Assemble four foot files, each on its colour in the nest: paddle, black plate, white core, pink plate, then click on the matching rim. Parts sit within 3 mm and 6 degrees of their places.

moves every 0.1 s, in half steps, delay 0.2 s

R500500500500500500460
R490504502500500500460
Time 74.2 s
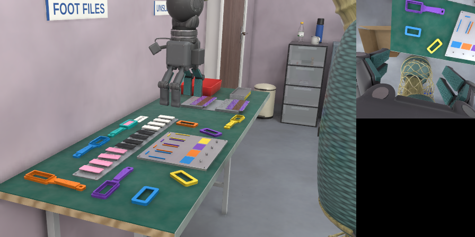C517 R503558478501600500545499589112e583432538

R476512504498500501460
R458524508498498501460
R439534511500498500470
R425540513e437540497
R413544516501498502500e430550500
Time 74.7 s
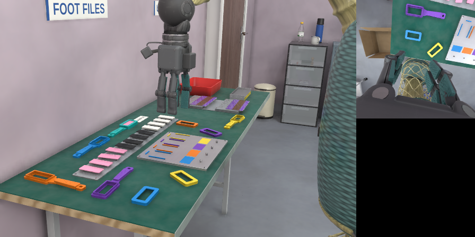C517 R497561480500600500544500590055e579435538

R408548519
R407548517
R409548516501498502500
R409548516e434564498
R410550518501498502500
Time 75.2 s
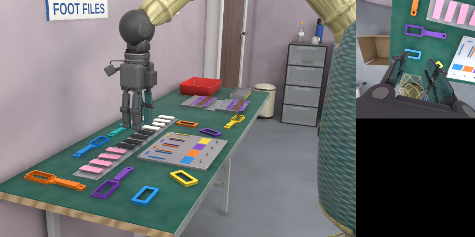C517 R473574484501600500543500590043e560448537

R408550519
R407548517501498502500
R407548517e441578495
R408548519499498503500
R409550520499498503500
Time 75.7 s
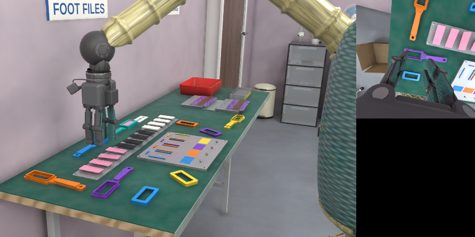C517 R448587489501600500541499591043e542467536

R415550515501498502500
R427554512501498502500
R448554510
R470552507
R486542502e487534499
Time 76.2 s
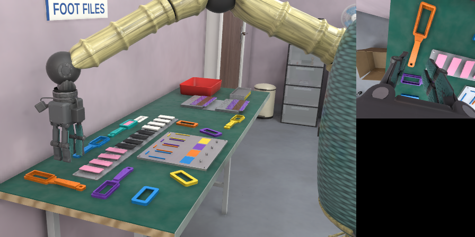C517 R426602493501600500539500592043e528491533

R495532498e493522503
R500518500
R501506502
hold
hold
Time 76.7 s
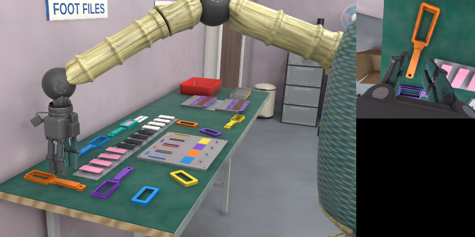C517 R423611494500600500539500592043e524500532

R501504497
R503520497500498500500
R504536494
R502544495
R501540497501500502500
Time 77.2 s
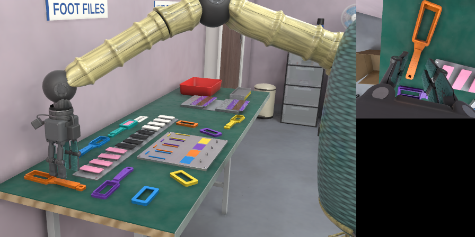C517 R423613493500600500539500592043e524501532

R502524499
R502510499500500500460
R500502500500500500460
R500500500500500500460
R502498499500500500470
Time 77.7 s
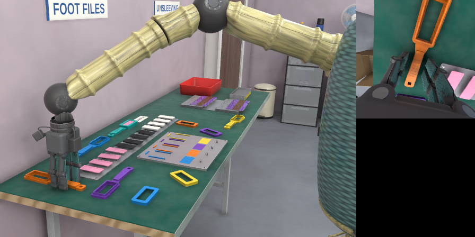C517 R423621493500600500539500592038e522505530

hold
hold
R500498500
R500482500
R500462500
R506440504e516462512
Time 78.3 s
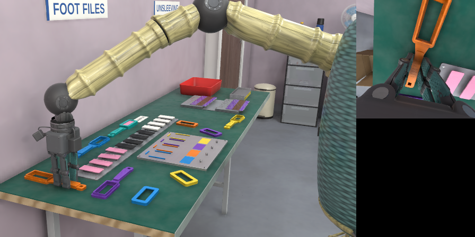C517 R423620493500600500539500592021e522505530

R519428514e524448525
R551436537500498500500
R581454554
R600476568
R606494572e557430571
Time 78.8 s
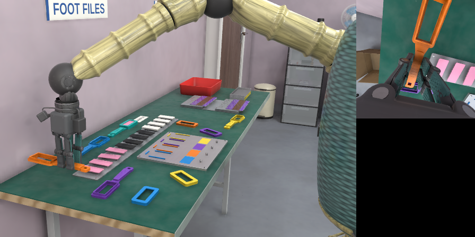C517 R429606496499600500538500592021e528492536

R606502572e557442571
R606502574501498497500e561444565
R606500574
R606500574
R606502574501498497500e565456559
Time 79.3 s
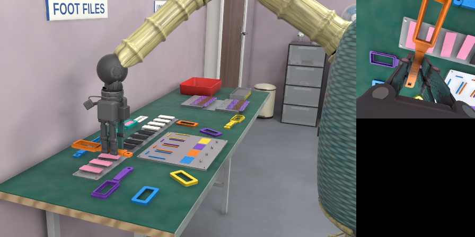C517 R456603515499600500537500593021e545472554

R606502574
R606500574
R606500574
R604500572499498498500e572470554
R600502570e572476554
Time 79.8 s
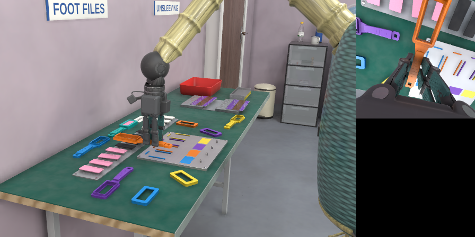C517 R485603535499600500536500593021e563459568

R588508562e560482542
R574516550e543490529
R553530536e516500517
R529538522502498499500e493510505
R513536510e481514497
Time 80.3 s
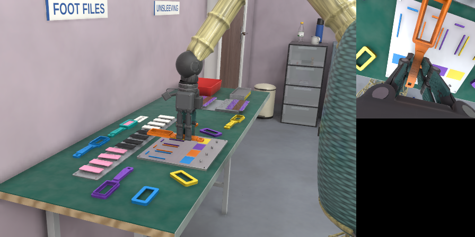C517 R510605552499600499535501594021e580452580

R503528501
R500514500
R500504500
hold
hold
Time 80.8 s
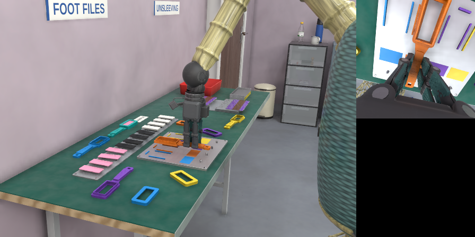C517 R515613555500600500534500594021e577455580

R501510497
R501520497
R501524497
R499520498
R499514498
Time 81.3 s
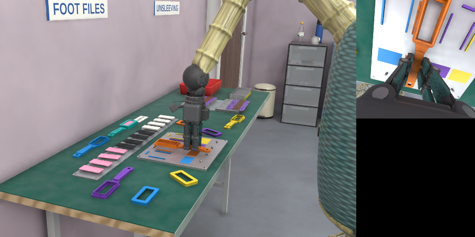C517 R515615555500600500534500594021e575456579

R500508500500500500513
R500504500
hold
hold
R502496499
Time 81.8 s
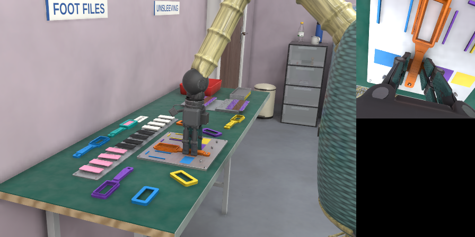C517 R515618554500600500534500594034e573458578

R502482499
R496464502
R479448507e534488522
R458444514500500500503e530498528
R431460526e506518528
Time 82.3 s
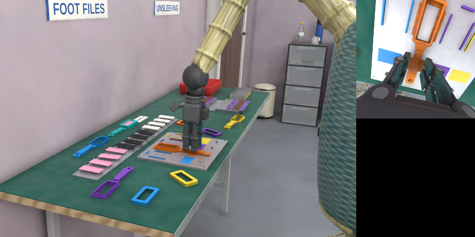C517 R514613555500600500534500594034e575456579

R410482533e480536524
R399494538e465546520
R399500538e458550514
R399500538e455550511
R400500537e453552507
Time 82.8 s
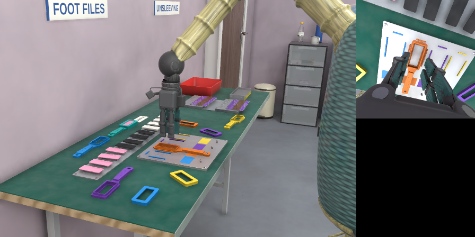C517 R492606563500600500534500594037e575461586

R406502535e455550502
R413506531e455548498
R430510524e462544497
R447518519501502502500e468538497
R472524510e477526497
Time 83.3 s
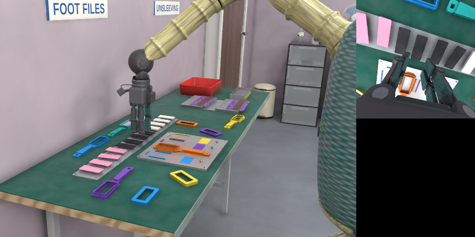C517 R467606573500600500534500594037e563475588

R490522502e486516497
R500514500e496506500
Re498502501
hold
hold
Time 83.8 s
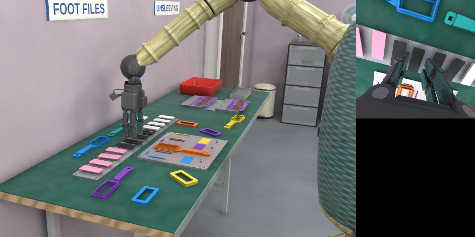C517 R461611575500600500535500594037e558482587

R501514497500498500500
R500526500
R500532500
R500526500
R502516499
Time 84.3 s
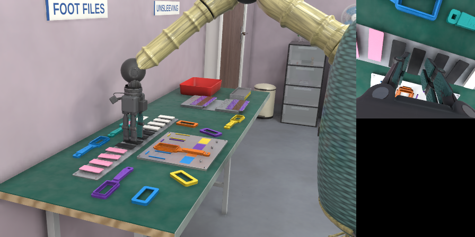C517 R461615575500600500534500594037e556484588

R500508500
hold
R499500498502498499500
R501500497502498499490
R499500498500500500500
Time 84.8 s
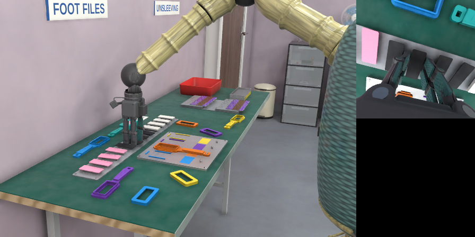C517 R461619575500600500534500594037e555486587

hold
R500498500
R502496499
R502480499
R505462498e518480505
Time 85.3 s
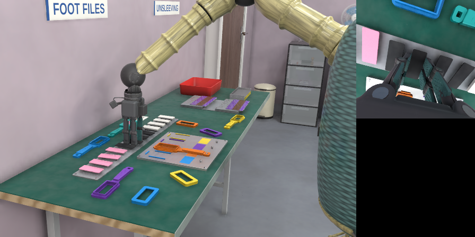C517 R461619575500600500534500594030e555486587

R531450486
R559450476
R582466468
R591486463e548446499
R583502466e538460501
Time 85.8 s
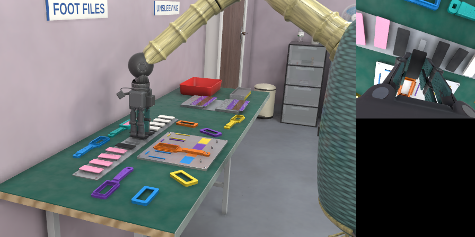C517 R470608571499600500534500594030e562476587

R568506475e526472500
R543510483
R522514490
R509512496
hold
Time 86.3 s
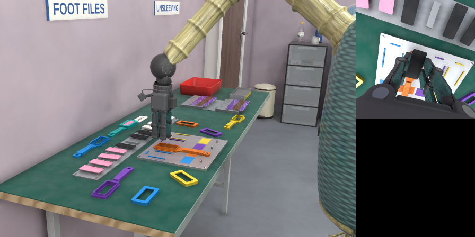C517 R488609564500600500534500594030e570466586

R500500500
hold
R502502499
R511508495
R521516493
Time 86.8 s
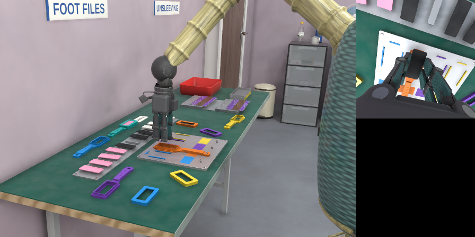C517 R489610564500600500534500594030e570466586

R521520493
R515520494
R509514496
R504508498500500500510
R500502500500500500503
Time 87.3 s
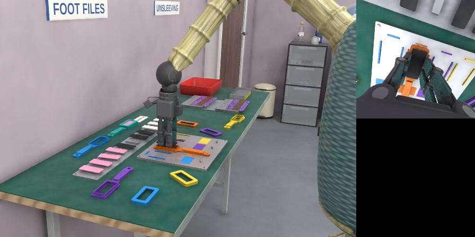C517 R493615562500600500534500594030e569466585

R500498500500500500504
R500484500
R499468503
R496456521e532490519
R490456548e539498533
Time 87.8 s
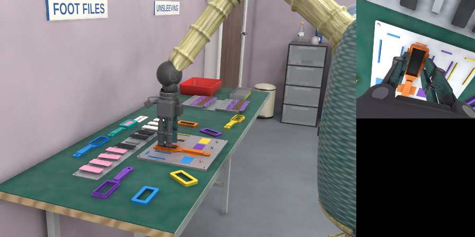C517 R493613563500600500534500594037e569466585

R485470576e534512542
R480486594e525524548
R478496599e519532548
R478500599e515532544
R480500598e513534540
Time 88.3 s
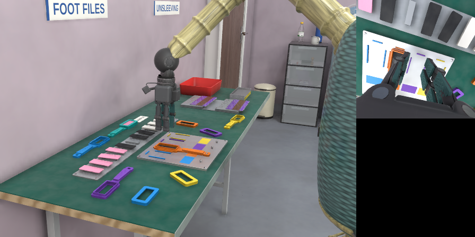C517 R489605580500600500534500594037e578467594

R480500598e512536536
R479500601e510536533
R480500598e507536530
R480500589503502501500e502534525
R484504579
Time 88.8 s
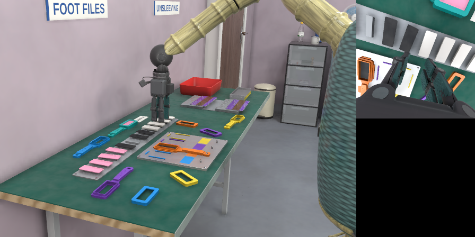C517 R484605608500600500534500594037e582477605

R486510563
R489516549
R492518527
R499520507500500500500
hold
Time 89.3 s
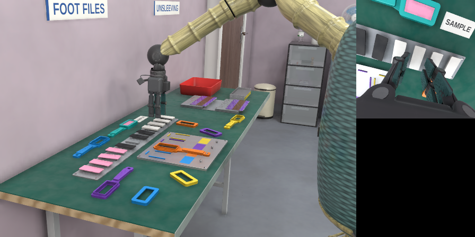C517 R480608626500600500535500594037e581486611

R499502498
hold
hold
R499514498
R499526498
R499532498
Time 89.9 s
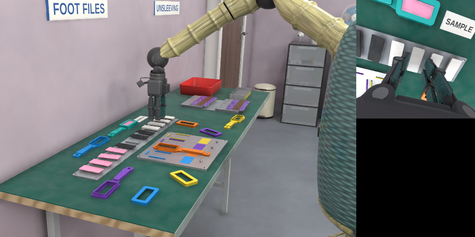C517 R480610627500600500535500594037e580488611

R500528500
R502516499
R501506497
R499502498
hold
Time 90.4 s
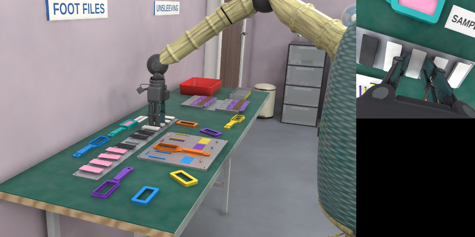C517 R480617627500600500535500594037e578491612

hold
R502498499500498500490
hold
R499500498
hold
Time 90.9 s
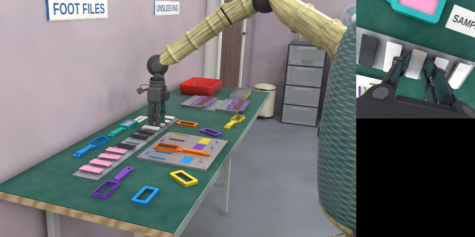C517 R480618626500600500534500594037e578491612

R500498500
R500484500500500500496e509496505
R500468496
R503452481
R505444461
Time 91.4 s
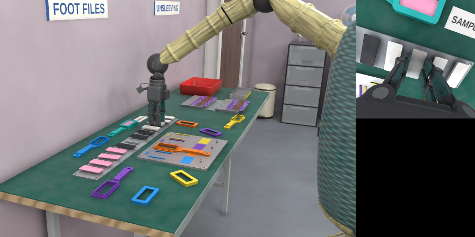C517 R479615626500600500534500594030e578491612

R510456432
R514478411e503456472
R513492400e496462471
R512498399e491466469
R514500398e487466464
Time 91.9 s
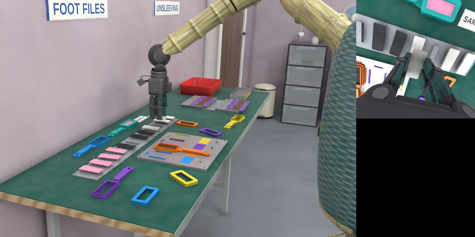C517 R482606610500600501534500594030e581480607

R515500400e486468463
R515498400e485468461
R516500401e482472460
R512500407e481476460
R510504417e479480463
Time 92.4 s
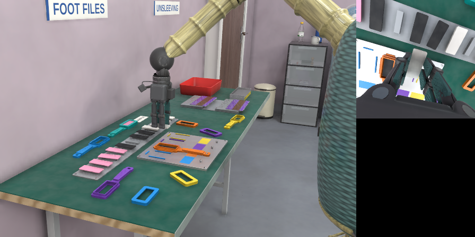C517 R486606583500600501534500594030e577470597

R508510433e480488469
R507514451e482494475
R506518473e486502489
R502518490e488508499
R499514498
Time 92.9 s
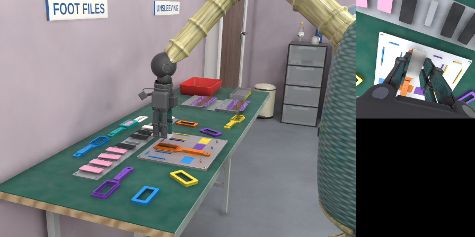C517 R488608565500600500534500594030e571465587

hold
hold
hold
hold
R512508497
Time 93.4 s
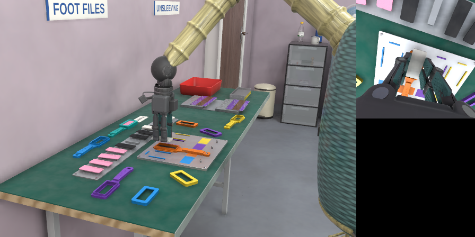C517 R488610564500600500534500594030e570466586

R523516492
R525520491
R518518492
R511514495
R504508498500500500510
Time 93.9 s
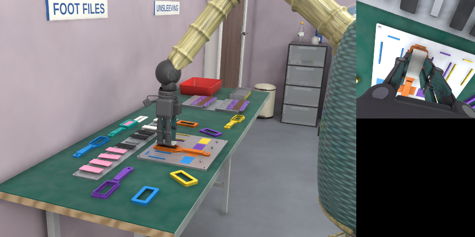C517 R492614563500600500534500594030e570466585

R500502500500500500503
R500498500500500500505
R500484500
R497468497
R482458484e509488496
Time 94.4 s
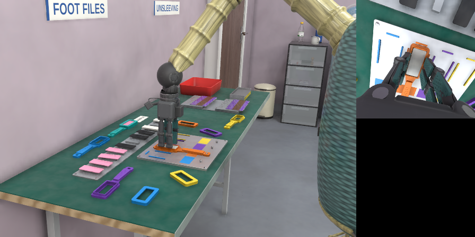C517 R493615562500600500534500594037e569466585

R461458471e494494487
R440472457e470506472
R426486445e451518463
R419496439e442526458
R419500439e441528456
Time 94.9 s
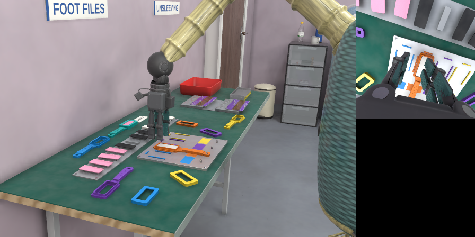C517 R483606555500600500534500594037e568464582

R419500439e443530455
R419498439e443532455
R419500439e445536454
R422502442e449536454
R428504446e452538455
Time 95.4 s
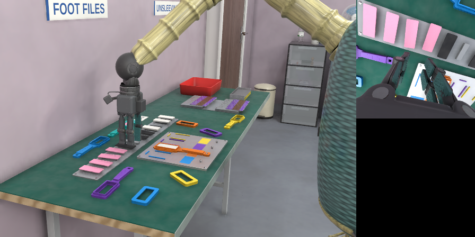C517 R461605539501600500534500594037e552472570

R436504454501502502500e458536459
R449514463e464534468
R465522474
R482524488
R494522496
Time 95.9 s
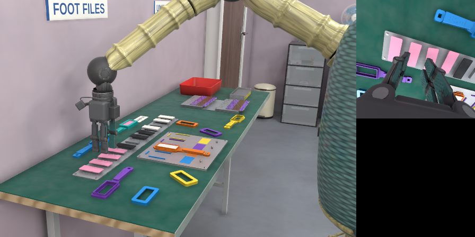C517 R444608526500600501535499594037e540483558

R500512500
hold
hold
hold
hold
R500514500
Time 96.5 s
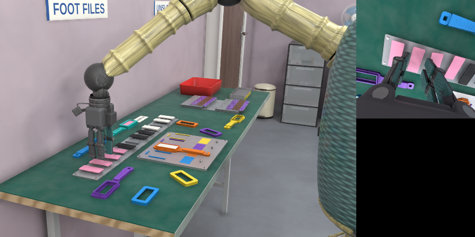C517 R442612525500600501535499594037e537486556

R500526500
R497532499
R498526501500498500500
R500518500
hold
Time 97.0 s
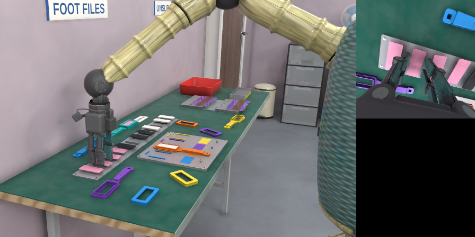C517 R442617525500600500534500594037e535488556

R500502500
R500500500500500500489
hold
hold
hold
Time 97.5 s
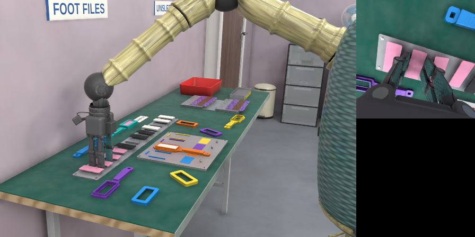C517 R442619526500600500534500594031e534490556

R502496499
R502482499
R503462503
R517446514e529464520
R537442530
R561456550
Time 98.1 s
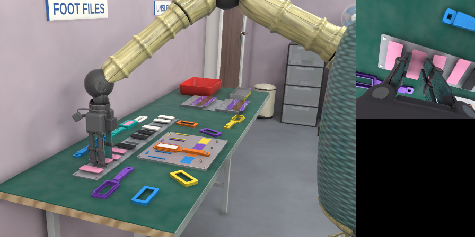C517 R442615526500600501534500594030e536487556

R578478564
R586494572e560460561
R585500574e560468563
R584500572e561470559
R585500570
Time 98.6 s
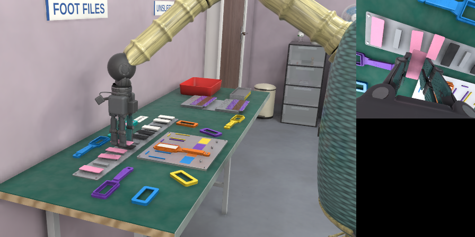C517 R459606540499600500534500594030e550474568

R582500567
R576504563
R563508553e545490539
R548512540
R527520523
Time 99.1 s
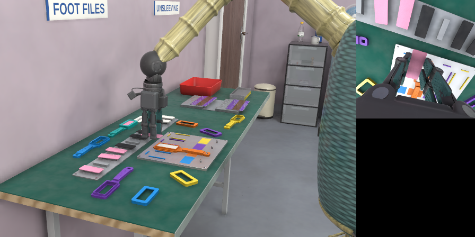C517 R482606558499600500534500594030e567466582

R510522509
R501514502
hold
hold
R499500498
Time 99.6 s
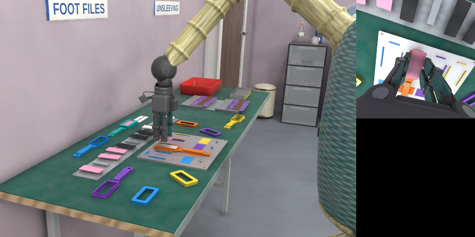C517 R488610564500600500534500594030e570466586

hold
hold
R511508495
R522516490
R524520490
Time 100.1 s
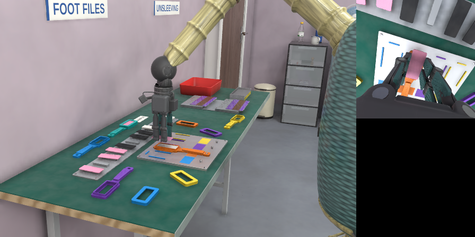C517 R488610564500600500534500594030e570466586

R516518493
R509514496
R504508498500502500510
R500504500500500500503
R500498500500500500507
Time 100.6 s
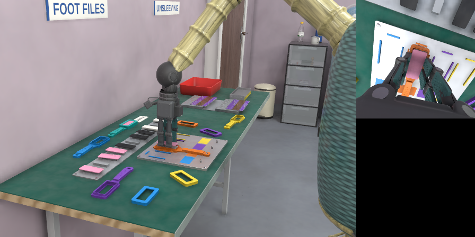C517 R493615562500600500534500594030e569466585

R500482500
R502466504e523486512
R506454524
R514454551500502500523
R519468579
